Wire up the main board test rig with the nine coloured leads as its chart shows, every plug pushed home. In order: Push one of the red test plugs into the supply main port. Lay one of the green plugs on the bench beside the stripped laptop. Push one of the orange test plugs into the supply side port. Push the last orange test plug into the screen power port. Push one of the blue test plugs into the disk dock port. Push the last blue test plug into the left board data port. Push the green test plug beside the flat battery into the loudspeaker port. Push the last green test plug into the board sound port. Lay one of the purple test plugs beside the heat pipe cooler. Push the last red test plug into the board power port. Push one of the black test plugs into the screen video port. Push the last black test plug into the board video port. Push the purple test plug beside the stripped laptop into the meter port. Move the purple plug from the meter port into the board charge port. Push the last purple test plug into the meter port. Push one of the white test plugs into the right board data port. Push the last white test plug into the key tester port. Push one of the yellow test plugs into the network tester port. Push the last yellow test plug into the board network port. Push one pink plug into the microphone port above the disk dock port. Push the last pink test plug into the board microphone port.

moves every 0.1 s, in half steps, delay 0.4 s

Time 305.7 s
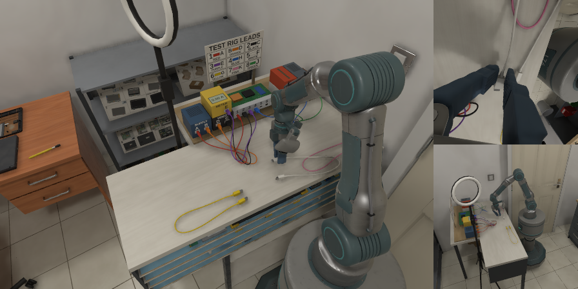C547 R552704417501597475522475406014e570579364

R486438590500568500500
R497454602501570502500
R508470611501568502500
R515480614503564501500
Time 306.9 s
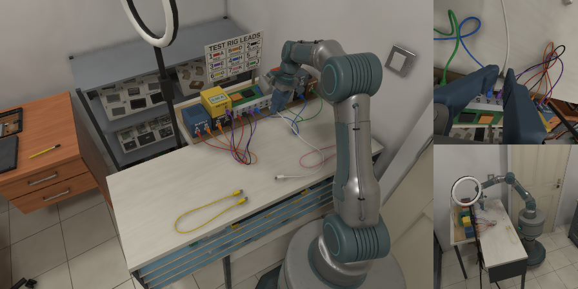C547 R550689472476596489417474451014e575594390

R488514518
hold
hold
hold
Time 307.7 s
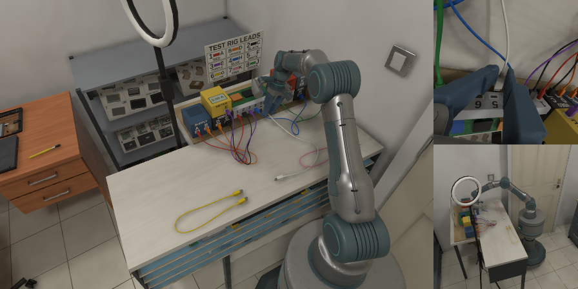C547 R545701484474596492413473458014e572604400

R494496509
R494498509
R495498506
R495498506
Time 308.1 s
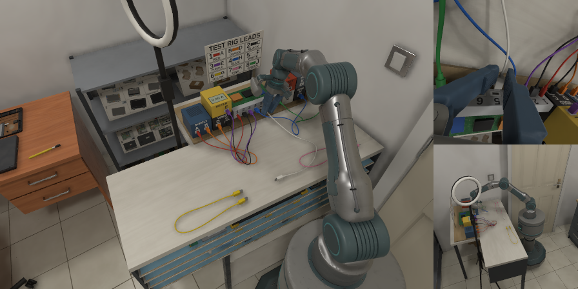C547 R544701487475596491413473459014e572607403

hold
hold
hold
R497496502498500504500
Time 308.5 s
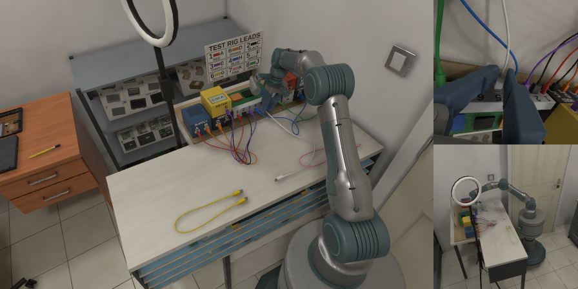C547 R543701489475596490413473459014e571609404

R496496505497500507500
R496498508503500498500
R495498511508500490500
hold
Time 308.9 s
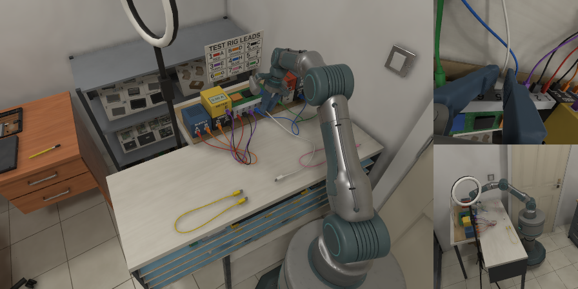C547 R543701489474596489413472459014e571610405

R494496512502500503500
hold
R494498512502502503500
hold
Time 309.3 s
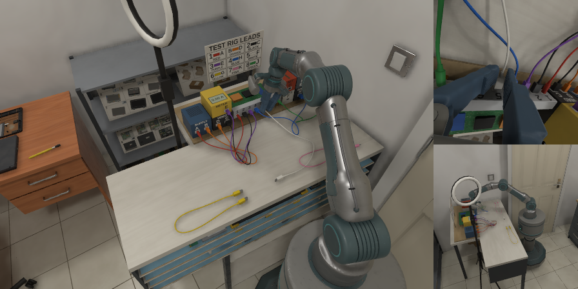C547 R543701489477597490412475459014e570610405

hold
hold
hold
hold
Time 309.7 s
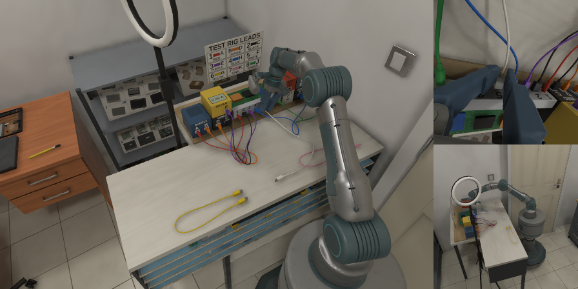C547 R543701490475596489413473459014e571611406

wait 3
R497498502
R501498497
R499498496
hold
hold
R499496496500500500536
R499496498
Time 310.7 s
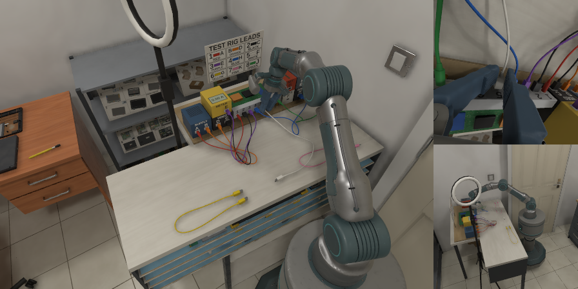C547 R543701490475596490413473459014e571610405

hold
hold
hold
hold
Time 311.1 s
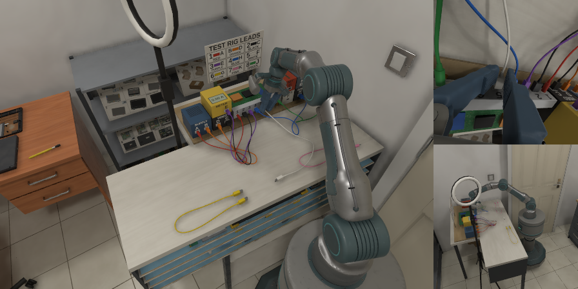C547 R543701489475596490413473458016e571610405

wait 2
R500492500
R503480501
R506464501
R508452502
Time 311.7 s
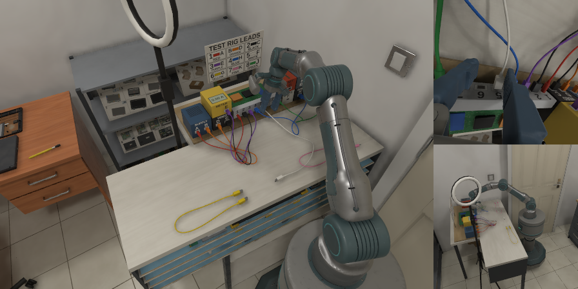C547 R543701489475596490413473459051e571610405

R519454482
R533458446
R533468436
R517482461
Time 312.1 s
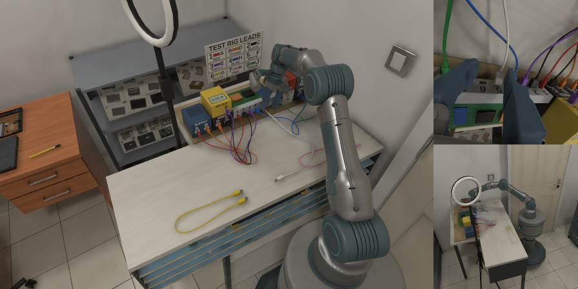C547 R544695490475596490413473459051e572609404

R503498491
hold
hold
R486524515515500473461
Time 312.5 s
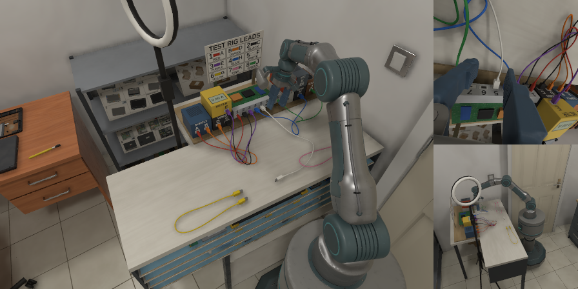C547 R550689481474596491413473459051e575599396

R473550531526498450500
R469550526522496461500
R487538514
R502528506
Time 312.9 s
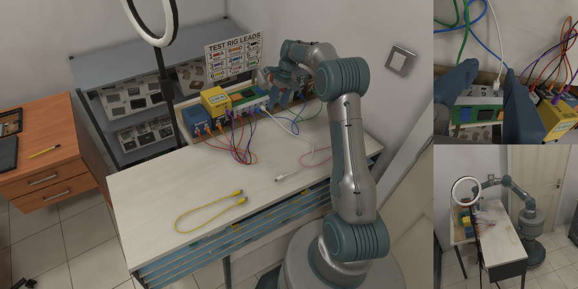C547 R550690482476597491412475459051e575599396

R501524502
R499520498
R499518498
R499510498
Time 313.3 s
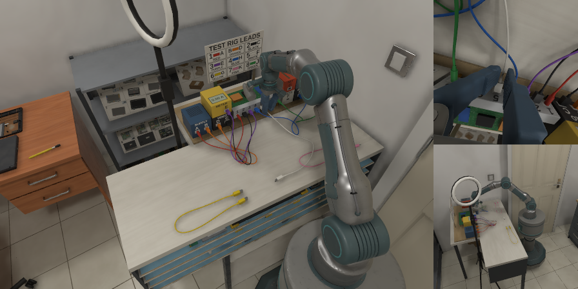C547 R546701487498600503410500456012e566602397

hold
hold
hold
hold
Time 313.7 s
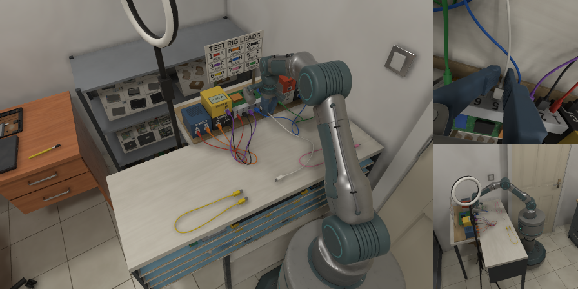C547 R546705487498600503410500456012e566603398

R499498498500500500489
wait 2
R499494498502500499500
R498494501498498497500
R499492503491492494500
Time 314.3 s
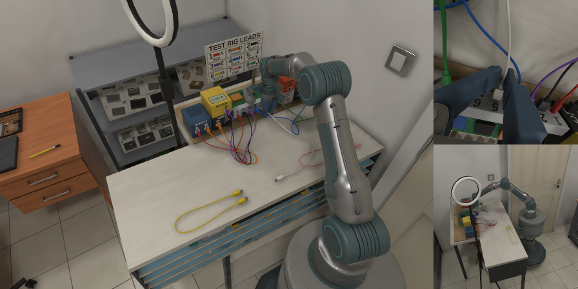C547 R546706487498600503410500456005e566603399

R497492507489492495500
R495496511
R492496513
R492498513503498501500
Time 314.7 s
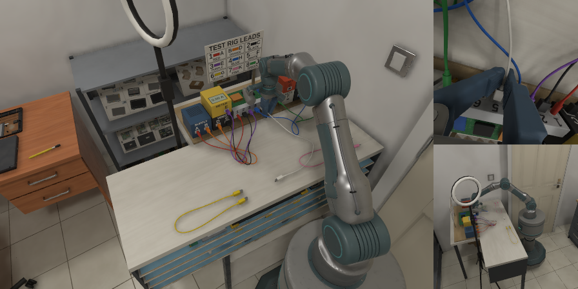C547 R546705487501600499411500454004e565605400

hold
hold
hold
R497494502
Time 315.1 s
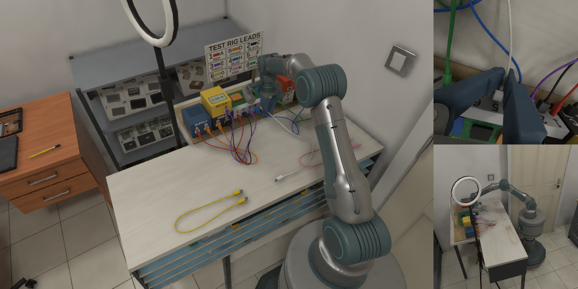C547 R546705487502600497412500453004e564607402

R499494496
hold
R498494494
hold
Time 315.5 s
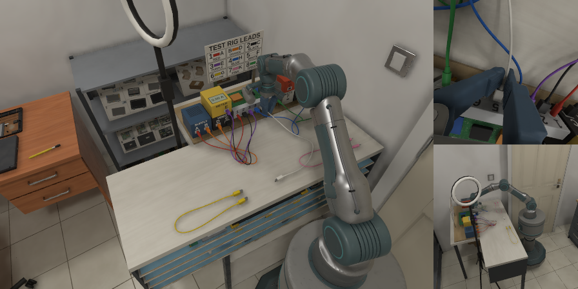C547 R546705487502600497412500452004e564607402

hold
R498494497500500500540
R497494495500500500540
R498494497502500499540
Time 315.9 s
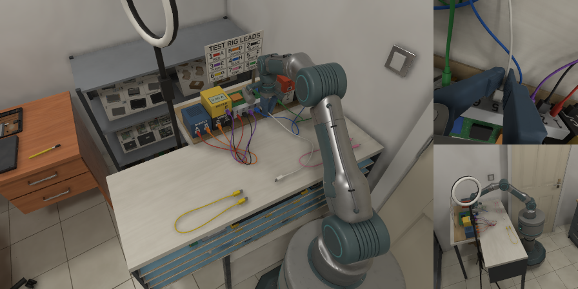C547 R546705487502600497412500452004e564606401

R499494498502500499523
R501486497
R501474494
R503462491
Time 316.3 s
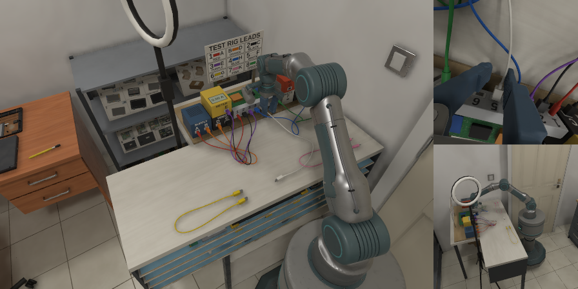C547 R546705487502600497412500452046e564606401

R504454485
R510452476
R515456468
R512472475
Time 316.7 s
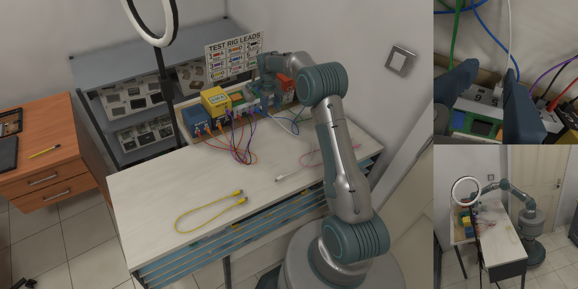C547 R546700486502600498412501452050e565604399

hold
hold
hold
R501494466500482500510
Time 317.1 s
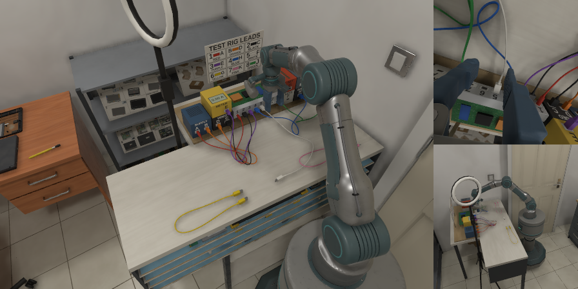C547 R549692481502600498412501452050e567598393

R502490428501464502500
R504486400502450503500
R504486390501444502500
R504486386501442502500
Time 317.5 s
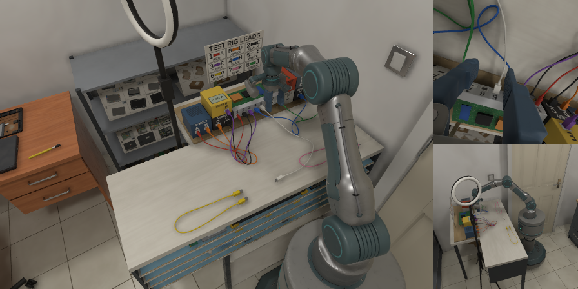C547 R549692481502600498413501451050e567598393

R503488384501440502500
R504496383499440503500
R504504383498442504500
R504516386498442504500
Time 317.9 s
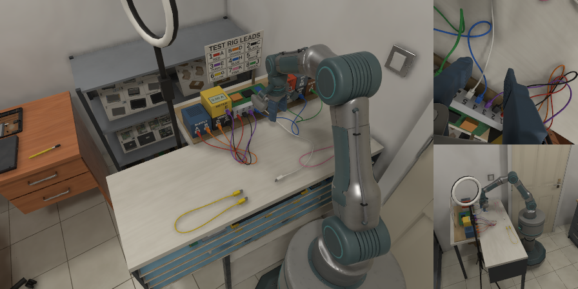C547 R550690457501600500441501419060e570583373

R503526388499442503500
R503532388498444501500
R504532390497446502500
R504530400497448502500
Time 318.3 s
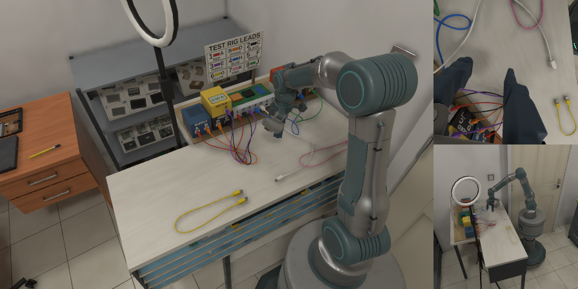C547 R551691433498600501481501402060e573575354

R504528410497454502500
R503522427497464502500
R503514447498474501500
R501506470498486501500
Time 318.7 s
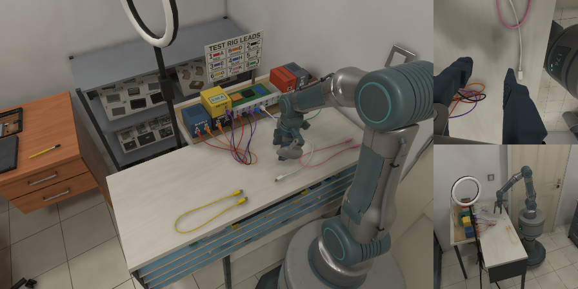C547 R552698411496600500521501402060e576572341

hold
hold
hold
R506512505498494501460
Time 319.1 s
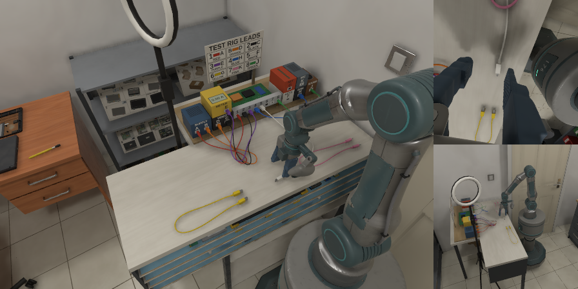C547 R552702399495600498541500409060e578572335

R510526510498486504460
R511530512498486504460
R508524509498488501500
R505522504500494500470
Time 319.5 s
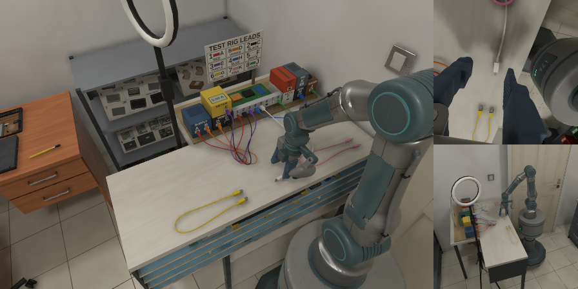C547 R553703400495600497542500409060e577572337

R503524501500498500500
R502522499
R501518497
R498506501496500498500
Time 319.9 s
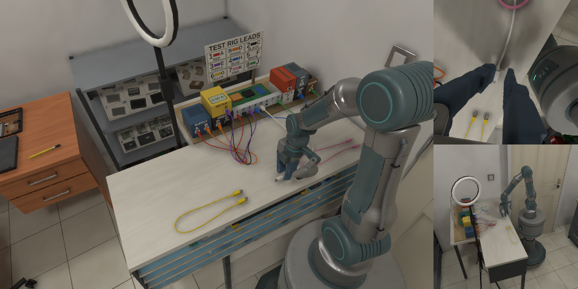C547 R554709402494600495550499413014e576573345

R497502502489500495500
R495504506487500492500
R496506508487500492500
R495508506491500494500
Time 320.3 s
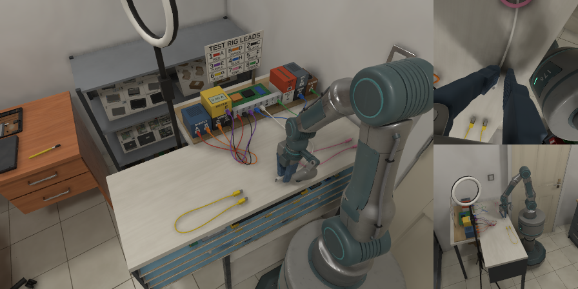C547 R554712402494600494550498414013e575574349

R496508505
R496512505
R496514505
R496512508488500494500
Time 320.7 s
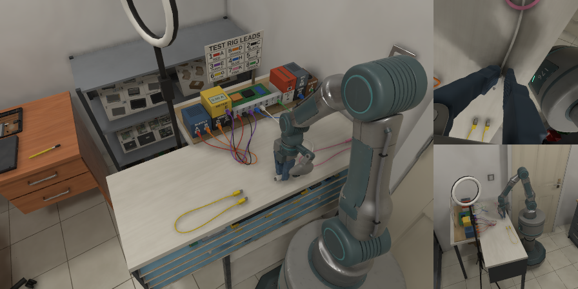C547 R553712405498599487550490414013e573575353

R496508508477500487500
R496508508480500489500
hold
hold
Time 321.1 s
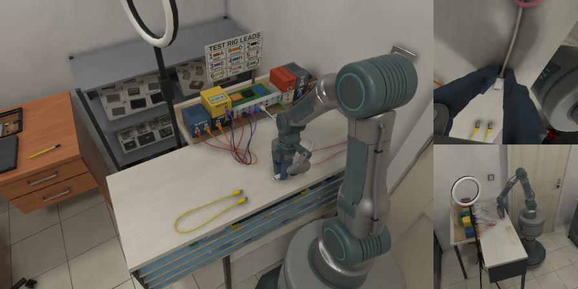C547 R552714406499599485550488414015e571577357

R498508501503500501493
R498508501502500499493
R498508501502500499493
hold
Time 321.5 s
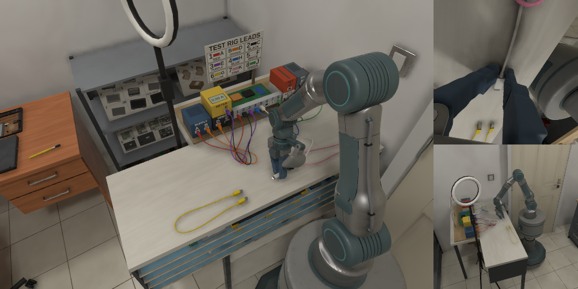C547 R552714407505596474549475416015e568580365

hold
R497500499
R497488499501500502500
R499470498
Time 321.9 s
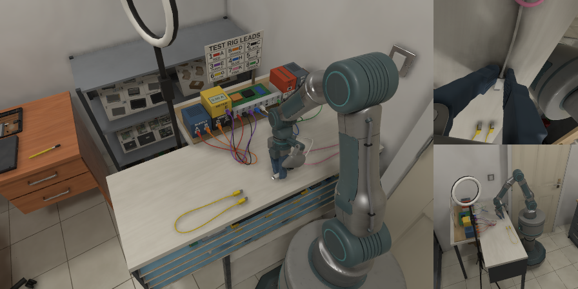C547 R552714407506596474548474416014e568580365

R501452497
R501454497
R502464499
R502480499
hold
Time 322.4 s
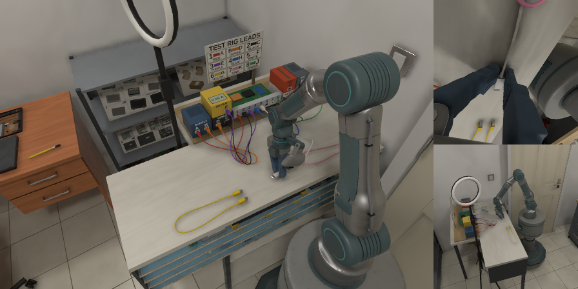C547 R551710407505596474549475416014e569578360

hold
hold
hold
R502482518500520500500
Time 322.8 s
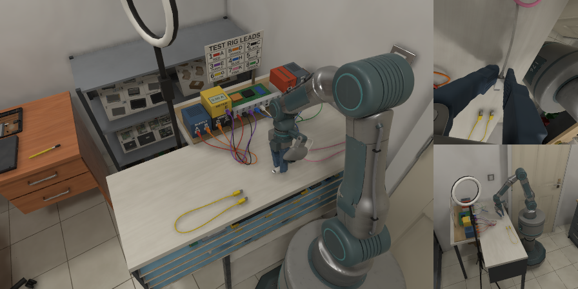C547 R552704407505596474549475416014e570577357

R503466539500540500500
R506452561500556500500
R512446574502566499500
R523444586503572501500
R533450594501570502500
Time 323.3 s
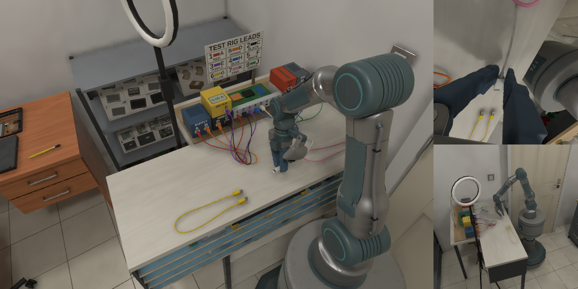C547 R552702410503596474540475412014e571577358

R545460598501564502500
R552466597502560499500
R559470596502556499500
R559474596502552499500
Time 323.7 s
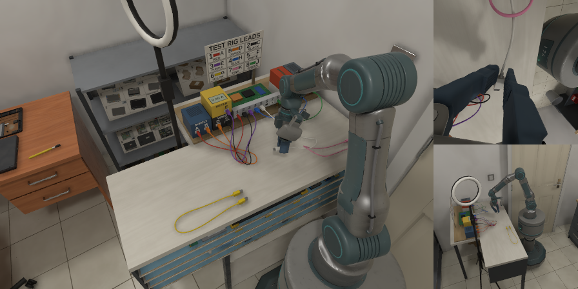C547 R554692424492597475501475403014e574578361

R560480597502552499500
R558484601502552499500
R551490603503548501500
R547500606503546501500
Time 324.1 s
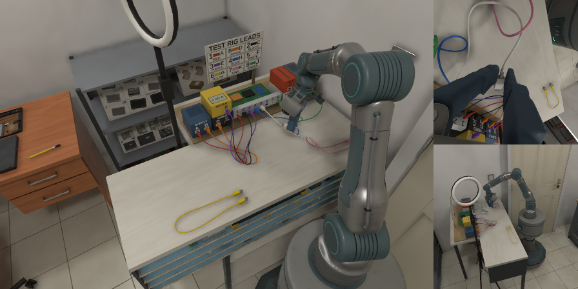C547 R566684448480596482454474415014e581583374

R540512608502544499500
R532524607502540499500
R517548581502528499500
R505572553503514501500
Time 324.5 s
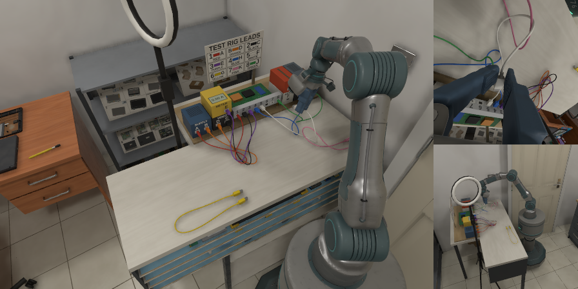C547 R578681470475596489427474437014e587592387

R491584540503504501500
R481580540
R476560539500500500500
R479534534
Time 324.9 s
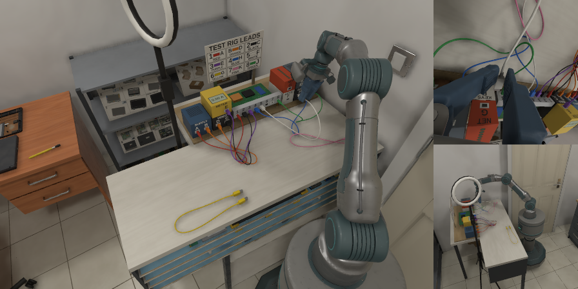C547 R584689489473596495413474458014e590605401

R489514520
hold
hold
hold
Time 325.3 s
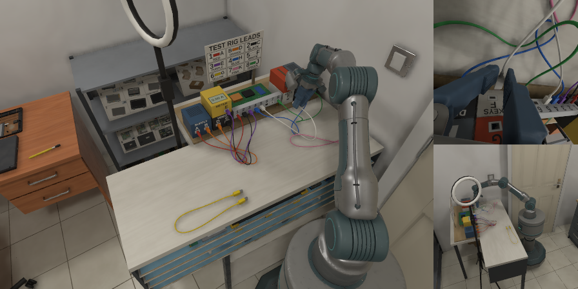C547 R581704498473596495413473459014e589617410

hold
hold
R496494505498498501500
R495492511497498499500
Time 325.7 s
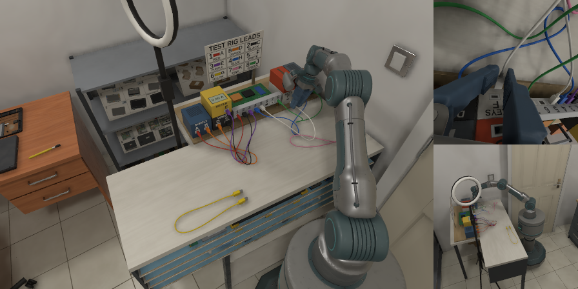C547 R580706500473596495413473458014e589618411

R492496513497498499500
R492498510
R494496509501500502500
R493496507504502502500
R495498506507502503500
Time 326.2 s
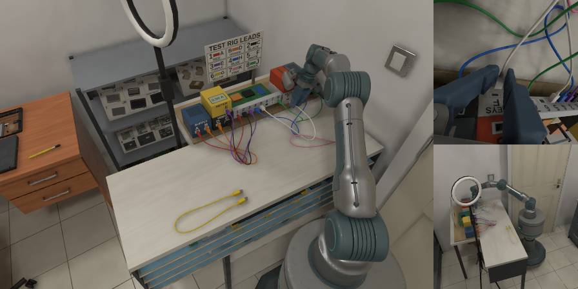C547 R579705502473596494413473458014e589622413

R495498506508502504500
R496498505507502503500
R497496502
hold
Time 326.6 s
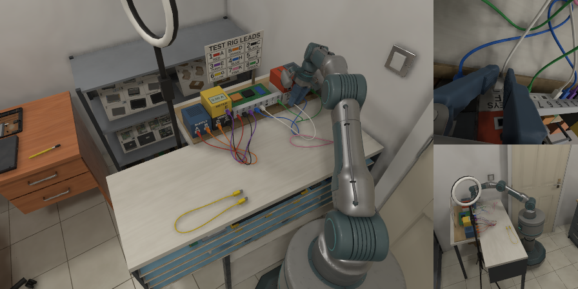C547 R578705504472596495414472458014e589623414

R497496502503500501500
hold
hold
R495494503502500506500
